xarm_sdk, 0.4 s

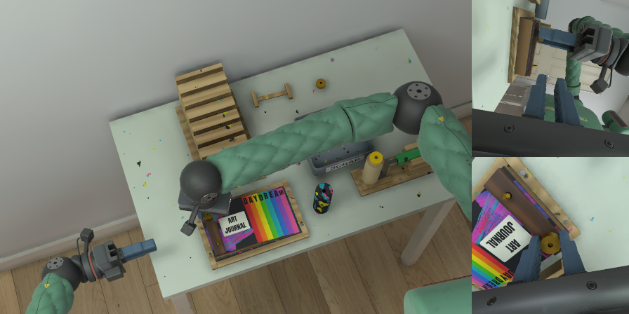R 570 313 62, 0 0 -100, 44 90 0, 24. L 531 460 83, 3 -100 0, 0 0 100, 12. Base. Camera -30 371 1708, 40 -9 -91, -30 -95 -4
right.set_servo_cartesian([570.3, 313.4, 62.3, -179.8, 0.2, 153.8])
right.set_gripper_position(189)
left.set_servo_cartesian([531.1, 460.1, 83.4, 90.0, -0.2, 2.0])
left.set_gripper_position(96)
base.move(0.0, 0.0, 0.0)

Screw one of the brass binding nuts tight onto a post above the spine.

right.set_servo_cartesian([570.3, 313.3, 61.8, -179.7, 0.2, 153.4])
right.set_gripper_position(331)
